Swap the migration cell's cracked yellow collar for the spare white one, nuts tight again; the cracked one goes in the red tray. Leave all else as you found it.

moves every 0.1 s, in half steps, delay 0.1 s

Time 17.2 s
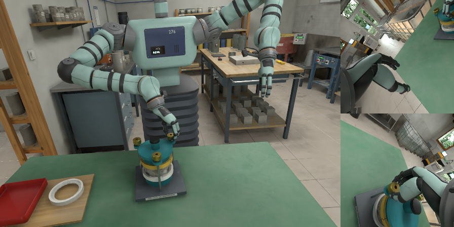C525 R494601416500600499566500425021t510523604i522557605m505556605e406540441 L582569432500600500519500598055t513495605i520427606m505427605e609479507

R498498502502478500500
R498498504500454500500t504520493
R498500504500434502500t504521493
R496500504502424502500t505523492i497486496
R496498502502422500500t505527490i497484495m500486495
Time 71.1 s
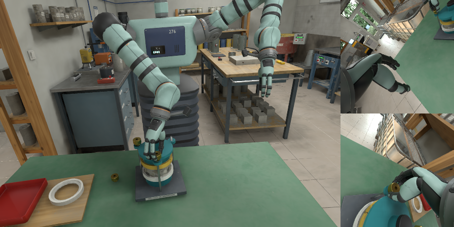C525 R482601387499600500465500406022t514522604i521556605m505557605e442505432 L582569432500600500519500598055t513495605i520427606m505427605e608478507

R496496500502388498500t501523492m500489496
R496496502500390498500t501521493i498488497m500490497
R496496502500390498500t501519494i499490497m500491497e450488506
R496496502500388500500t500517495i499491498m500492498
R498496500500388500500t500514496i499492498m500493498
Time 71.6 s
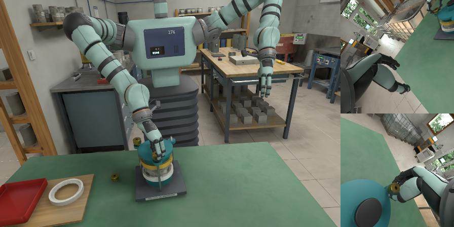C525 R482600387500600500557500418022t513522604i521556605m505557605e425504433 L581569432500600500519500598055t513495605i520427606m505427605e608479507

R498496500500388498500t500511497i498493498m500494498e548498496
R500494502502388498500t500510498i499494499m500496499e527536493
R500496502502388502500t500509498i499496499e513568490
R496498502500388502500m501498499e515596494
R496496500500396502500i499498499e544604501
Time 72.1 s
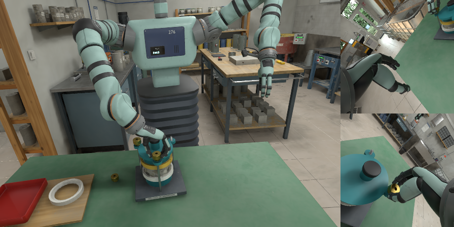C525 R483600387501600500599500512023t513519605i520555605m505556605e432509432 L581569431500600500519500598055t513495605i520427606m505427605e608479507

R496498500500440502500
R498498502500482500500t499512497i499494498m500494498
Rt500516496i499491498m500492498
R496496504500500500500t500519494i499490498m500491497
hold
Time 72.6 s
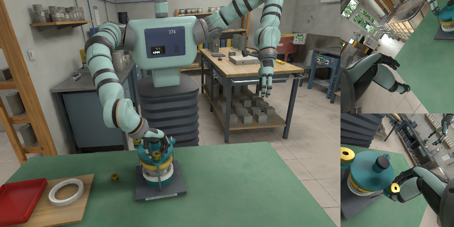C525 R482600387500600500588500548023t513521604i520556605m506557605e438522432 L582569432500600500519500598055t513495605i520427606m505427605e608478507

Rt501518495i499492498m500492497
Rt501512497i499494498m500495498
Rt500504499i499498499m500498499
R498498502500510500500t500499500i500501500m500501500
R496498502500550500500t500499500i500501500m500501500
R496498502498590500500t500499500i500502500m500502500
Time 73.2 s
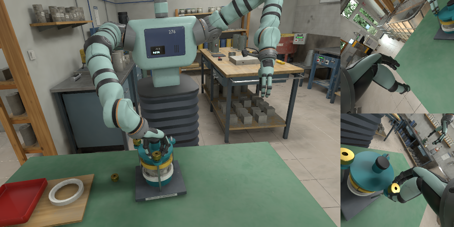C525 R482600387500600500592500540025t512519605i521557605m506558605e433518431 L582569432500600500519500598055t513495605i520427606m505427605e608478507

R498496502498610500500t500498500i500502500m500502500
R498494502500614498500t500497500i500503500m500503500
R498494504500614498500t500498500i500502500m500502500
R500496504500614498500i500502500m500501500
R500496500498614500500t501500500
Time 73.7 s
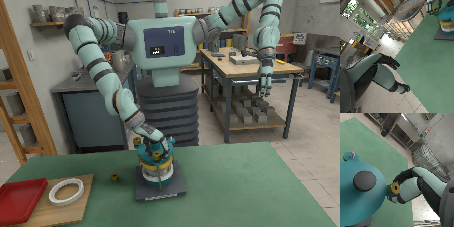C525 R482600387500600501587500450031t512517605i521560605m506561605e427503432 L581569432500600500519500598055t513495605i520427606m505427605e608478507

R498496498496614500500e571474506
R496496498496614500500i499500500e540504501
R496498502500612502500t500501500e521536493
R495500505500614502500e519554492 Le504506500
R495500505500614502500
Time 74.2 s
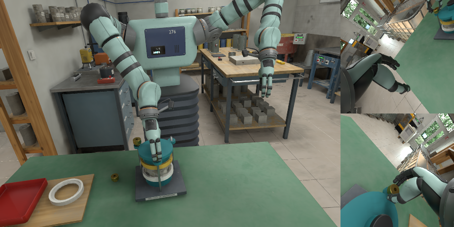C525 R483600386501600500496500400032t513517605i520561605m506561605e439500433 L582569432500600500519500598055t513495605i520427606m505427605e608478507

R498500504500614502500
R502496504500612502500
R502496504500612502500
R500496502500606500500t501501500
R500498504500564500500
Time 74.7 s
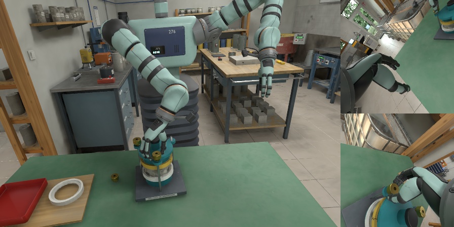C525 R482600387500600500406500466031t512517605i520561605m506561605e459516436 L582569432500600500519500598055t513495605i520427606m505427605e609479507

R498498504500522500500
hold
hold
R498496502498498500500t500503500i500497500m500497500
R498498502498496500500t500505500i500495500m500495500
